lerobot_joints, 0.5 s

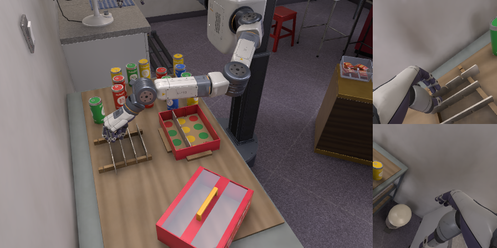R joints 107 69 -74 121 -98 91 -130, 479 -288 1133, 0 0 -100, 100 0 0, 96, tips 15 -12 123, 21 106 124, 4 106 125, -13 107 122, -28 104 102. L joints 73 54 -66 62 73 -53 6, 716 458 924, 7 -1 -100, -100 1 -7, 13, tips 15 -33 125, 23 -61 125, 7 -61 125, -10 -40 66, -21 -39 59. Torso joints 648. Camera 736 1254 1649, -26 -71 -66, -94 34 0
{"right_j1.pos": 107.0, "right_j2.pos": 69.2, "right_j3.pos": -74.3, "right_j4.pos": 120.6, "right_j5.pos": -97.6, "right_j6.pos": 90.9, "right_j7.pos": -129.7, "right_grip.pos": 100, "right_thumb_x.pos": 14.9, "right_thumb_y.pos": -12.0, "right_thumb_z.pos": 123.1, "right_index_x.pos": 21.1, "right_index_y.pos": 105.6, "right_index_z.pos": 124.2, "right_middle_x.pos": 3.9, "right_middle_y.pos": 106.3, "right_middle_z.pos": 125.3, "right_ring_x.pos": -12.5, "right_ring_y.pos": 106.7, "right_ring_z.pos": 121.6, "right_little_x.pos": -28.1, "right_little_y.pos": 104.4, "right_little_z.pos": 102.2, "left_j1.pos": 73.0, "left_j2.pos": 53.9, "left_j3.pos": -66.2, "left_j4.pos": 62.2, "left_j5.pos": 73.2, "left_j6.pos": -52.9, "left_j7.pos": 6.1, "left_grip.pos": 14, "left_thumb_x.pos": 15.0, "left_thumb_y.pos": -32.7, "left_thumb_z.pos": 124.5, "left_index_x.pos": 23.5, "left_index_y.pos": -60.6, "left_index_z.pos": 125.1, "left_middle_x.pos": 6.7, "left_middle_y.pos": -61.0, "left_middle_z.pos": 125.5, "left_ring_x.pos": -10.2, "left_ring_y.pos": -40.2, "left_ring_z.pos": 65.6, "left_little_x.pos": -21.2, "left_little_y.pos": -39.3, "left_little_z.pos": 59.2, "t1.pos": 648.3}

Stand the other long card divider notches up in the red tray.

{"right_j1.pos": 106.9, "right_j2.pos": 69.2, "right_j3.pos": -74.3, "right_j4.pos": 120.4, "right_j5.pos": -97.6, "right_j6.pos": 90.8, "right_j7.pos": -129.8, "right_grip.pos": 100, "right_thumb_x.pos": 14.9, "right_thumb_y.pos": -12.0, "right_thumb_z.pos": 123.1, "right_index_x.pos": 21.1, "right_index_y.pos": 105.6, "right_index_z.pos": 124.2, "right_middle_x.pos": 3.9, "right_middle_y.pos": 106.3, "right_middle_z.pos": 125.3, "right_ring_x.pos": -12.6, "right_ring_y.pos": 106.7, "right_ring_z.pos": 121.6, "right_little_x.pos": -28.1, "right_little_y.pos": 104.4, "right_little_z.pos": 102.2, "left_j1.pos": 73.7, "left_j2.pos": 47.0, "left_j3.pos": -65.6, "left_j4.pos": 50.4, "left_j5.pos": 73.6, "left_j6.pos": -50.7, "left_j7.pos": 0.2, "left_grip.pos": 13, "left_thumb_x.pos": 15.0, "left_thumb_y.pos": -32.7, "left_thumb_z.pos": 124.5, "left_index_x.pos": 23.5, "left_index_y.pos": -60.2, "left_index_z.pos": 125.1, "left_middle_x.pos": 6.7, "left_middle_y.pos": -61.0, "left_middle_z.pos": 125.5, "left_ring_x.pos": -10.2, "left_ring_y.pos": -40.3, "left_ring_z.pos": 65.4, "left_little_x.pos": -21.6, "left_little_y.pos": -39.4, "left_little_z.pos": 58.7, "t1.pos": 648.3}
